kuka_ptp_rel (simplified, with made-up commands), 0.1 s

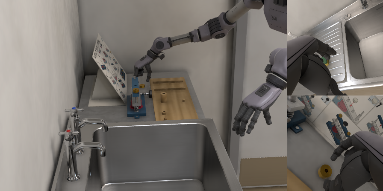R joints 7 48 60 61 -40 -20, 450 -668 42, 2 0 -100, 99 -16 2, 26, tips 15 18 124, 23 75 125, 5 43 74, -11 40 66, -27 37 59. L joints 17 41 115 37 -89 16, 520 425 293, 0 0 -100, -100 0 0, 96, tips 15 12 123, 26 -105 124, 5 -106 125, -16 -106 122, -40 -102 103. Torso joints 588. Base. Camera 1269 1410 923, -34 -85 -40, -92 38 -3

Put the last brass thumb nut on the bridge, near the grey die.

R: PTP_REL {A1 0.81, A2 -0.66, A3 -1.56, A4 0.21, A5 0.37, A6 -1.44}
R: GRIP(26.7)
L: PTP_REL {A1 -0.07, A2 0.01, A3 0.07, A4 0.01, A5 0.01, A6 0.05}
